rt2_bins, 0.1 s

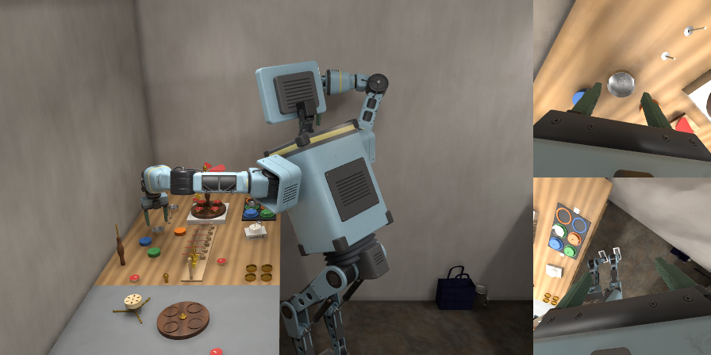R 341 -265 1187, 0 0 -100, 0 -100 0, 110. L 567 495 863, 0 1 -100, -25 -97 -1, 70. Base. Camera -1080 1307 1779, 69 -62 -38, -68 -74 -3

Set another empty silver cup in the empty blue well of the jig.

0 128 128 128 128 128 128 0 128 128 123 128 128 128 100 128 128 128
